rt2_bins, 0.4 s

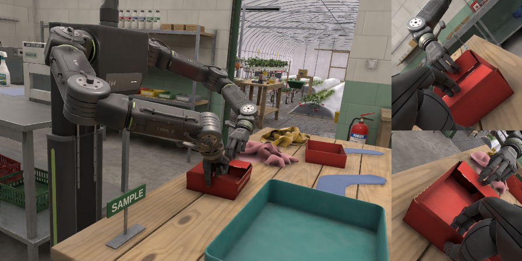R 529 -97 38, 0 0 -100, -7 100 0, 14, tips 14 29 103, 20 55 105, 5 55 104, -9 34 52, -18 34 47. L 515 100 54, 2 -35 -94, -7 93 -35, 55, tips 13 -8 104, 20 -75 106, 5 -77 105, -8 -34 56, -18 -33 50. Base. Camera 863 -899 394, -43 87 -23, 89 46 8

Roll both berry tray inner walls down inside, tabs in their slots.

0 128 128 128 128 128 128 255 128 133 127 128 126 128 128 126 128 128 129 128 128 128 128 129 121 138 125 128 127 142 128 117 128 128 135 128 128 135 128 128 128 126 128 128 126 128 128 128
